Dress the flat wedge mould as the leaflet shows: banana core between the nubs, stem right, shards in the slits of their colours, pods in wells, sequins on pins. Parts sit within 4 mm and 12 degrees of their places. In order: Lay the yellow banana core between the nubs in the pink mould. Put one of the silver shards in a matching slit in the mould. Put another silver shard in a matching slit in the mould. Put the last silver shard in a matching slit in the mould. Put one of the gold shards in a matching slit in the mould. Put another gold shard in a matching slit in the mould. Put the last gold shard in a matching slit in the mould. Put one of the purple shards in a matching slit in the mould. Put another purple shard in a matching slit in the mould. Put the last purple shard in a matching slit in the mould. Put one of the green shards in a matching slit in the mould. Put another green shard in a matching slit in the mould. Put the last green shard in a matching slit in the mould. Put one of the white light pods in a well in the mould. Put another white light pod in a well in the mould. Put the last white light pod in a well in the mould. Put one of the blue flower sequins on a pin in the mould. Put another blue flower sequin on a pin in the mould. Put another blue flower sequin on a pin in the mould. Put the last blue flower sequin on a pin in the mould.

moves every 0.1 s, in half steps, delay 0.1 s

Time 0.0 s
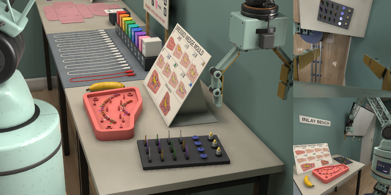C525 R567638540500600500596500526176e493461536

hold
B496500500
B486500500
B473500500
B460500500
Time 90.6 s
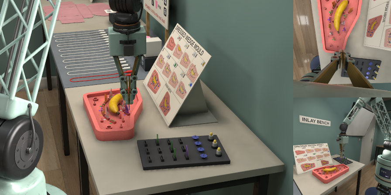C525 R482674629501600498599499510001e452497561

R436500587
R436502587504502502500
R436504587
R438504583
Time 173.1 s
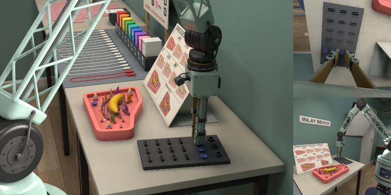C525 R541697601500600500488500599026e495512557

R500514500
hold
hold
R500500500500500500492
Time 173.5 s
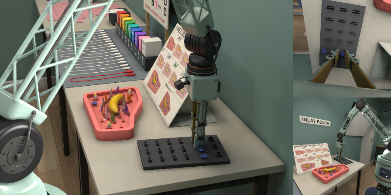C525 R541700601500600500488500599026e496514558

hold
hold
hold
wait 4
R500480500
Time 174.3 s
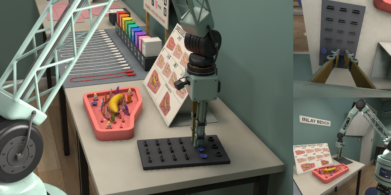C525 R541700601500600500488500599022e496514558

R497456501
R484432505500498500500
R468424515
R444434528497496501500
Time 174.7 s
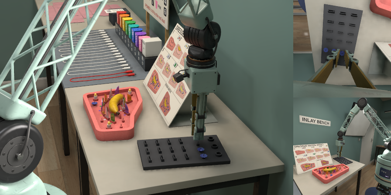C525 R541693601500600501487500599022e491509554

R424456536497494501500
R410478542499494502500
R404488544501496503500
R403498546500496504500
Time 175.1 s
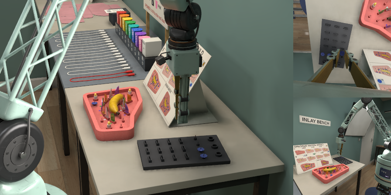C525 R525680608502600500484501599022e477502554

R403502546500496504500
R403502546502494505500
R404500544503494504500
R404500544503496504500
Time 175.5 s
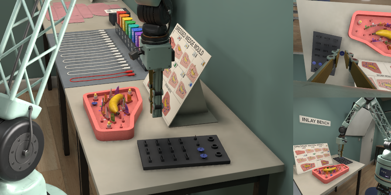C525 R507680617502600499481501598022e465500560

R402500543500496504500
R404502544500496504500
R403502546502496505500
R403502546503494504500
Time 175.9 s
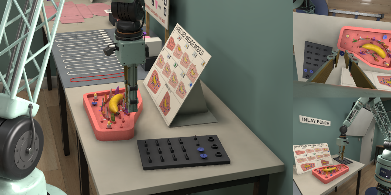C525 R483680627502600499477501597022e454499565

R406504545
R416512538500496504500
R433520531
R459528520
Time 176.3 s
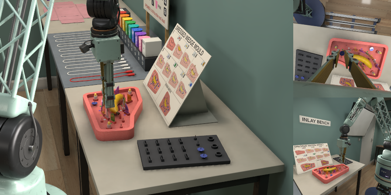C525 R464681636502600499474501597022e442500571

R483530507503500504500
R497522501
hold
hold
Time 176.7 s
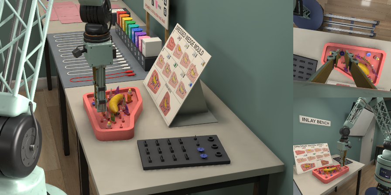C525 R458686639500600500474501596022e441503576

hold
R502514501
R502526501
R502534501
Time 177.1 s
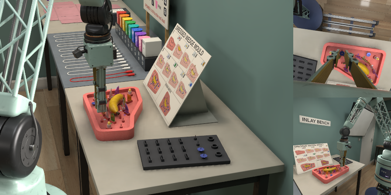C525 R458687639500600500474500596022e441504576

R500530500
R500524500
R498518499
R500514500
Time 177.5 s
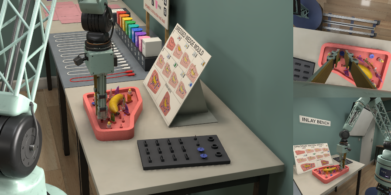C525 R458694639500600500474500596022e443508581

R500514500
R500512500
R500510500
hold
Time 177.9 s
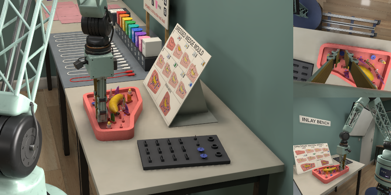C525 R458697639500600500474500596022e443509583

hold
hold
R500500500500500500514
R500500500500500500504
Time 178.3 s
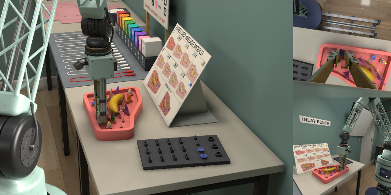C525 R458697639500600500474500596022e443510583

hold
hold
hold
hold
R500478500
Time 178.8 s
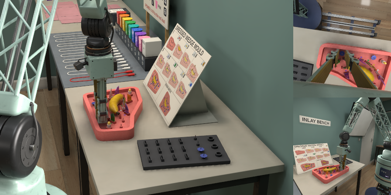C525 R458697639500600500474500596026e443510583

R500456500
R500430500
R503420499
R520426487
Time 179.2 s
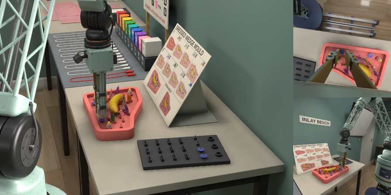C525 R458689639500600500474500596026e442504577

R541446476499502502500
R565474463
R582490452497502501500
R593500448498502499500
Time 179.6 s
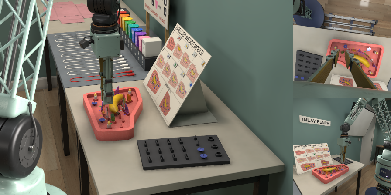C525 R466676634500600501474499597026e444498566

R593500448499504497500
R593500448
R592500445497502496500
R592500445496502498500
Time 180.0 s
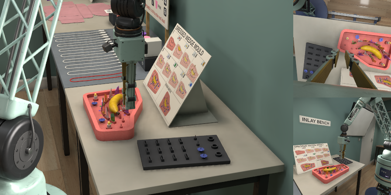C525 R486676623499600501476498597026e455496559

R592500445
R593502448497504496500
R593502448
R594502446
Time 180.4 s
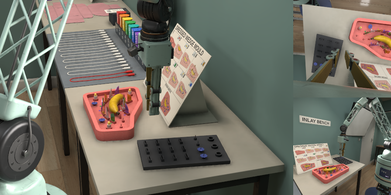C525 R506676612498600501478498598026e467497553

R594502446497502496500
R591502447497504496500
R591508447
R585522451
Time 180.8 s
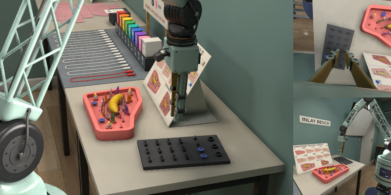C525 R524676602498600501480498598026e478498547

R577540458
R552560472
R526570484
R509560496
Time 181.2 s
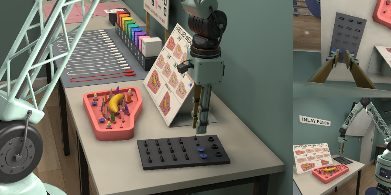C525 R542684591498600501480499598026e490504546

R501542498
R497520501
hold
hold
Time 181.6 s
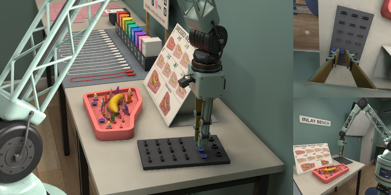C525 R543693591499600500480500598026e495509550

R500512500
R500526500
R500532500
R500526500
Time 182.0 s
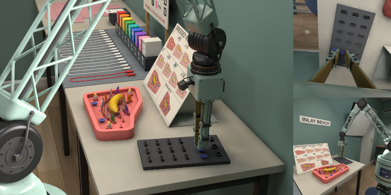C525 R543696591500600500480500598026e497510551

R500516500
hold
hold
R502498501501502498492
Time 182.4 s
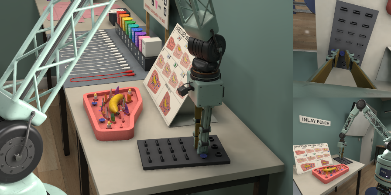C525 R542700591500600500480500598026e498513553

hold
R500500500500500500500
hold
hold
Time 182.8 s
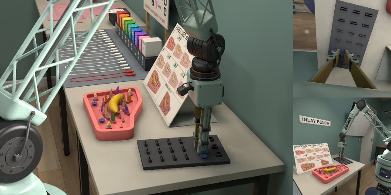C525 R543699591500600500481500598022e498512553

hold
R500480500
R497456501
R487432509500498500500
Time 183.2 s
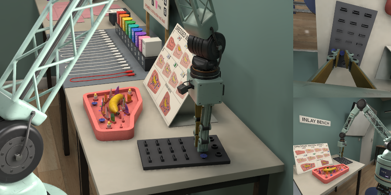C525 R543697591500600500481500598022e497511552

R473424522500496500500
R448434537497494501500
R429454552
R419478563499494502500
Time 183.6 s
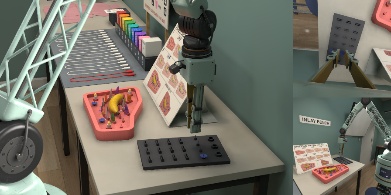C525 R535682597501600500478500598022e486502548

R415490563501494503500
R415498563502494505500
R412500563502494505500
R414502564503494504500
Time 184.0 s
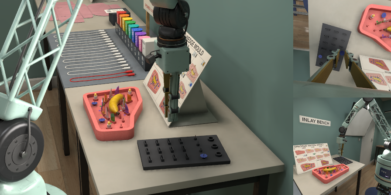C525 R517680610501600499474501597022e474500554

R412502563503496504500
R412502563503496504500
R414502564503494504500
R414500564503494504500
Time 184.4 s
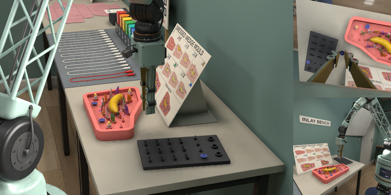C525 R498680624502600499471501596022e463500562

R417502563503494504500
R425512556
R437522545
R462530526
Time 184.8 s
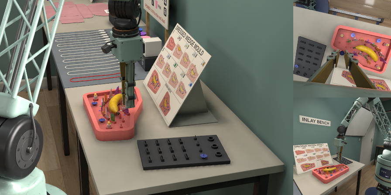C525 R481681637502600499468501595022e453502570

R486530511503498504500
R498520504
hold
hold
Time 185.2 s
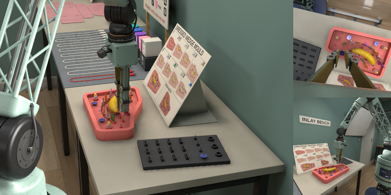C525 R478686639500600500467500594022e453505575

R500514500
R500528500
R500534500
R500528500
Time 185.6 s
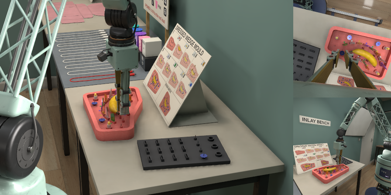C525 R478690639500600500467500594022e453507577

R500524500
R500520500
R500514500
R500510500
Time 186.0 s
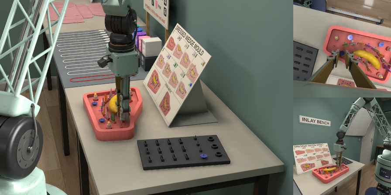C525 R478695639500600500467500594022e455510580

R499508497
R499506497
hold
hold
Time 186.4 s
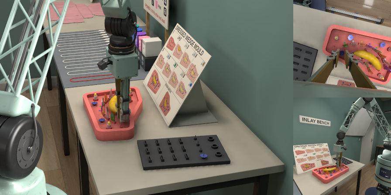C525 R478696639500600500467500594022e455511581

hold
R500500500500500500514
R500500500500500500504
hold
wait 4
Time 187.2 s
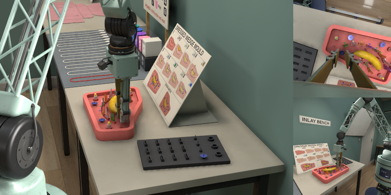C525 R478696639500600500467500594026e455511581

hold
R500478500
R500452500
R501430498500502500500
R503428499498504499500
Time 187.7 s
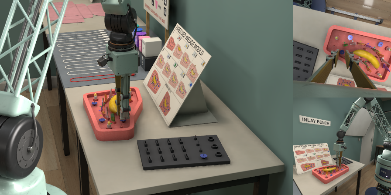C525 R478693639500600500467500594026e454508578

R509438491497518501500
R519454485499532502500
R532474476499538502500
R536486469497538501500
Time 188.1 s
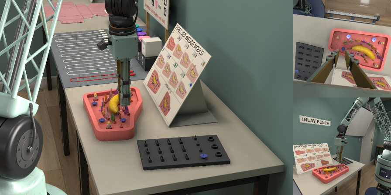C525 R480678637500600501479499598026e452501569

R538494468498538499500
R539498466500536500500
R539500466500536500500
R542500465498538499500
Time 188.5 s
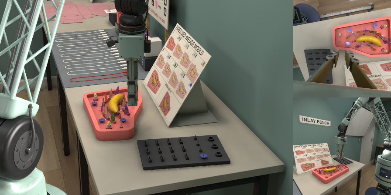C525 R488676630499600501508499600026e456499563

R539500466498538499500
R539500466498538499500
R539500466498538499500
R539500466498536499500
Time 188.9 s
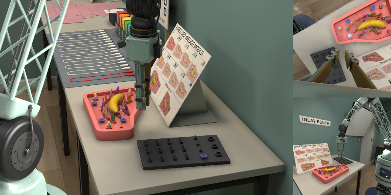C525 R497676623499600501536500593026e461498559

R539500466497536496500
R539500466497538496500
R539500466498538499500
R539500466498538499500
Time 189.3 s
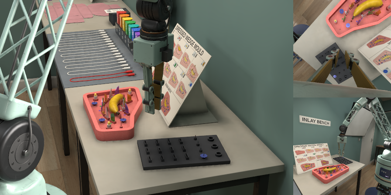C525 R504676616500600501558500582026e466498555

R539500466498538499500
R539500466499536497500
R541500467499536497500
R538498468498538499500
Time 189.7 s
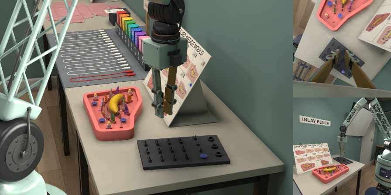C525 R514676608499600501581500559026e471497551

R539500466498538499500
R539500466498536499500
R539500466499536497500
R541500467498538499500
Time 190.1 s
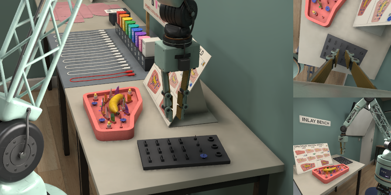C525 R522676600499600501594501534026e475497547

R539500466498538499500
R539500466498538499500
R538502465499538497500
R539506466499534497500
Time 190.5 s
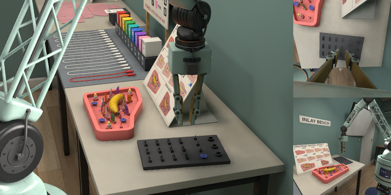C525 R531676593499600501600501505026e480497543

R547518461498524499500
R550532458498512499500
R540556464
R524570479
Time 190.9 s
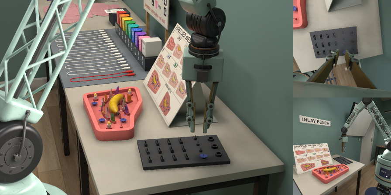C525 R541680585499600501599501486026e488500540

R511564492
R502544496
R498520499
R500506500499500497500
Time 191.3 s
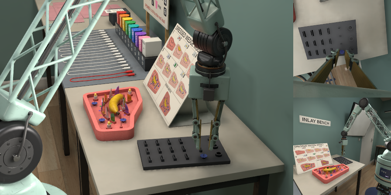C525 R544693582499600500599501486026e497507544

hold
hold
R500514500
R499526502
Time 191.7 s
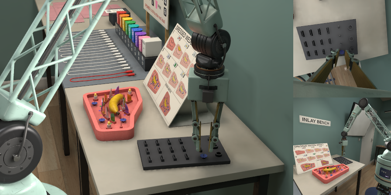C525 R544693582500600500599500486026e497507545

R499532502
R498526499
R501514498
hold
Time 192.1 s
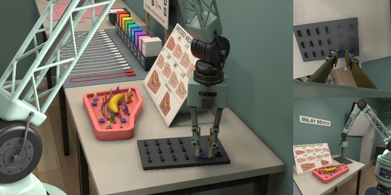C525 R544699582500600500599500486026e500511547

hold
R500500500500500500492
hold
hold
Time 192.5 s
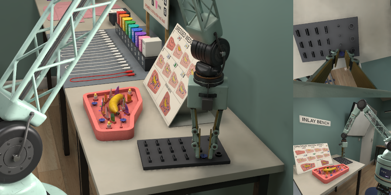C525 R544700582500600500599500486026e500511547

hold
hold
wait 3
R500480500
R496456503
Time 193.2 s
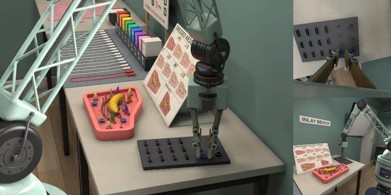C525 R544699582500600500599500486021e500511547

R484432510500498500500
R469424522500496500500
R445434538500494500500
R428456551499494502500
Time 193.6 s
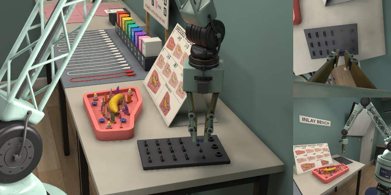C525 R539685585501600501599499488021e491503543

R417478559
R411490561498494504500
R411498561501494503500
R411502561503494504500
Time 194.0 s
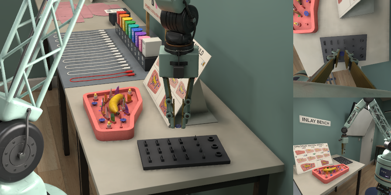C525 R524680596502600499600498491021e477498548

R410502560503494504500
R409502562502494505500
R411500563502494505500
R411502561
